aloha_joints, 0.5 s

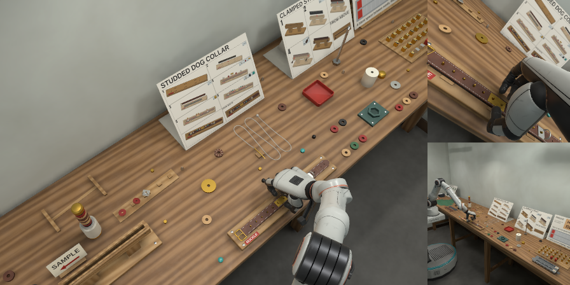R joints 69 29 107 45 52 -128, 387 -463 28, 5 0 -100, 100 1 5, 19, tips 24 38 155, 24 95 156, 9 62 104, -14 58 91, -30 55 83. Torso joints 513. Base. Camera 113 120 1361, 39 -36 -85, -68 -73 0
[1.212, 0.507, 1.875, 0.781, 0.912, -2.229, 0.14, 0.024, 0.038, 0.155, 0.024, 0.095, 0.156, 0.009, 0.062, 0.104, -0.014, 0.058, 0.091, -0.030, 0.055, 0.083, 0.513, 0.000, 0.000, 0.000]

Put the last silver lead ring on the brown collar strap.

[1.192, 0.442, 1.879, 0.728, 0.941, -2.157, 0.14, 0.024, 0.037, 0.155, 0.024, 0.095, 0.156, 0.009, 0.062, 0.105, -0.014, 0.058, 0.093, -0.030, 0.055, 0.085, 0.513, 0.000, 0.000, 0.000]
